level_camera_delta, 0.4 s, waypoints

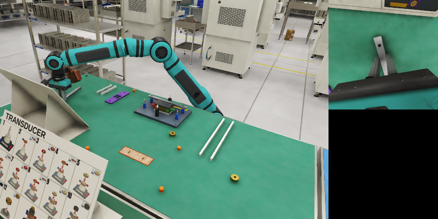R -541 645 1169, 0 100 0, -97 0 24, 17. Camera 1460, 3 50 86, 100 -6 0

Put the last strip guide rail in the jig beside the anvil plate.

R527428494501491500483
